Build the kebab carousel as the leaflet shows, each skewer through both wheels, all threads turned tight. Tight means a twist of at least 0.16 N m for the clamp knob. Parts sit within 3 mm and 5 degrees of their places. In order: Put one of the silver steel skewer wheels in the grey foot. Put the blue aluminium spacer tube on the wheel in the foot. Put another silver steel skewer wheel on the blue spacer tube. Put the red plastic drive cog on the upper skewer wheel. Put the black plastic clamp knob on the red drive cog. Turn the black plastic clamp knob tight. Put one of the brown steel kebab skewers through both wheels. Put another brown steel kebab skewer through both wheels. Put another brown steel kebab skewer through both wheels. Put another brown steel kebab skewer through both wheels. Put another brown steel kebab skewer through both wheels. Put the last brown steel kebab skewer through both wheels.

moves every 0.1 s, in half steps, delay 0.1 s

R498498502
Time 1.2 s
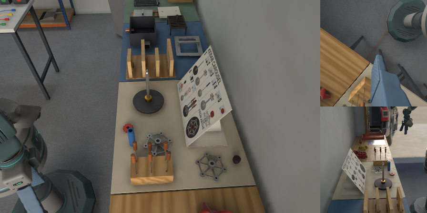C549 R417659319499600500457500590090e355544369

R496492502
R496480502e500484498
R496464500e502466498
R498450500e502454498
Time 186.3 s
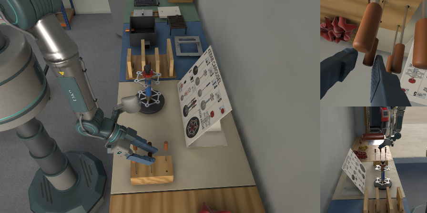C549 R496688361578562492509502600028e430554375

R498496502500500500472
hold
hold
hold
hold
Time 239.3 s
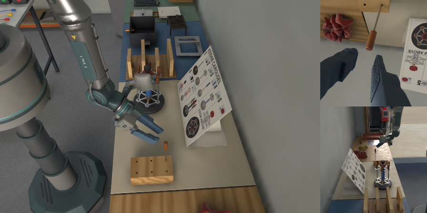C549 R503679374575564481526498596028e436545393

R533534489500500498500
R527528490
R519522492
R512516495
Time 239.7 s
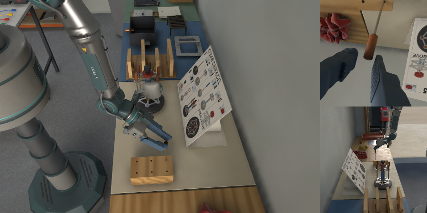C549 R510686372575563481526498597028e438553393

R504506498
hold
hold
R498496500500500500472
hold
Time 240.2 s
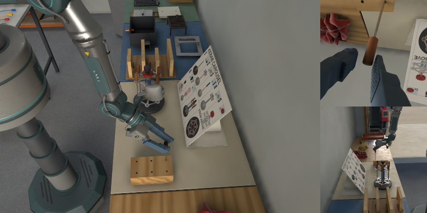C549 R511688371575563481526498596028e439555392

hold
R496498502
hold
hold
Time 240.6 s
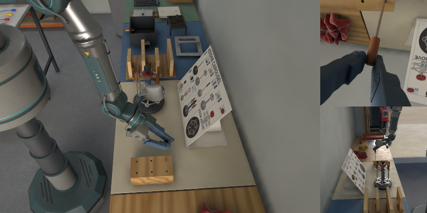C549 R511688371575563481526498597014e439555392

hold
hold
R496476502
R496454502
R498428502
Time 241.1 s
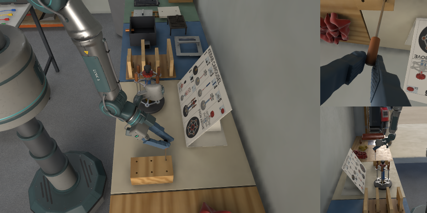C549 R511684371575563481526498596014e438551393

R496416504
R493412511500498500500
R488416525500496500500
R477432556500494500500
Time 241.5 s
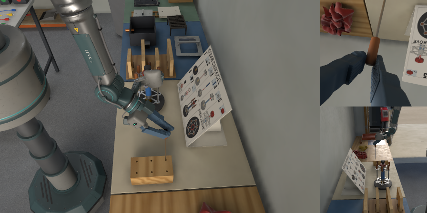C549 R510667374575563482525498597014e433535396

R468446583500492500500
R463456601500492500500
R464458605500492500500
R466462605500494500500
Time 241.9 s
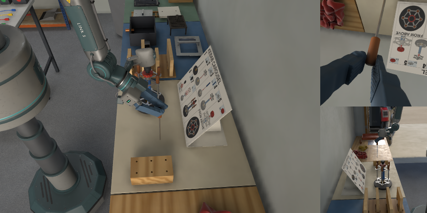C549 R503657393576564486520498598014e430524408

R470462606500494500500
R470462606500494500500
R472460606500494500500
R472462606502494500500
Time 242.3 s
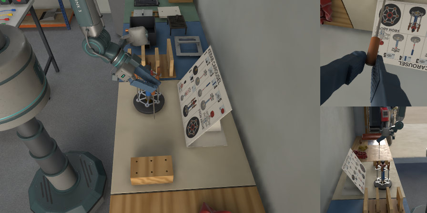C549 R497650414576564488516499599014e426516423

R474462606502494500500
R474462606500494500500
R476464608500494502500
R477470604500494502500
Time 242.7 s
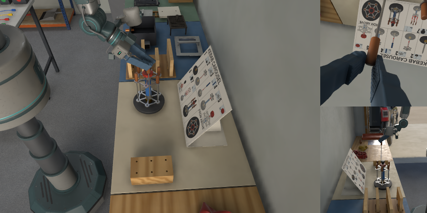C549 R493642437576564491513499599014e419509439

R479478595500494500500
R484492571
R490504545502496500500
R494506520
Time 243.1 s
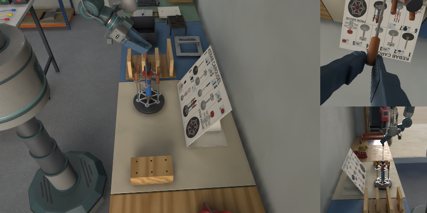C549 R490640452576564493510499600014e416507449

hold
hold
hold
hold
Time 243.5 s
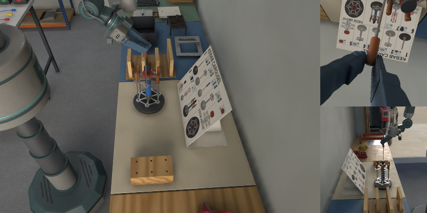C549 R490641453576565494509498600014e416507449

hold
R498500498
R494502495
R495504493
R494506495
R496508500
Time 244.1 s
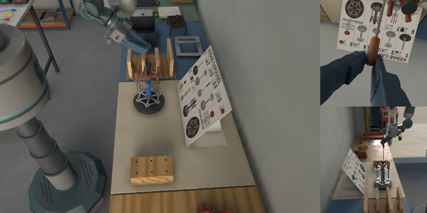C549 R489642452576565494509498600014e417508449

R498508502
R498508502
R496508500
R496508500
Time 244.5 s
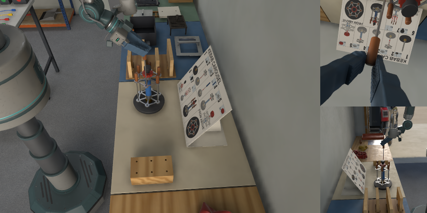C549 R489644452576565494509498600014e419510449

R498508500
R498506500
hold
hold
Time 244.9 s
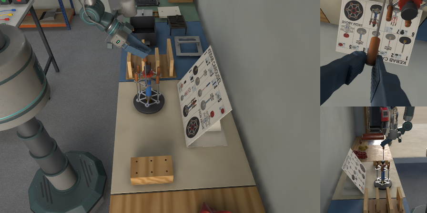C549 R489646452576565494509498600014e420512450

hold
R496514500
R496532500
R498550500
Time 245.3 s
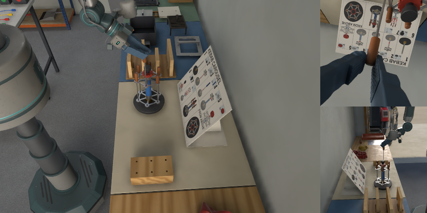C549 R489650452576565494509498600014e422515450

R498562500
R496568498
R494570497
R496568500
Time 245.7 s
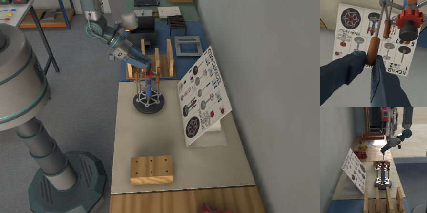C549 R489664452576565494509498600014e430527453

R496564500
R496550500
R494534499
R496514500500500502500
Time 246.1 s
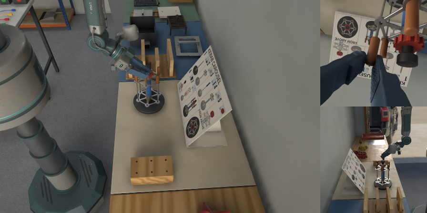C549 R489675452576564494509498600014e435538454

R496502500
hold
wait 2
R498498500
R498500502
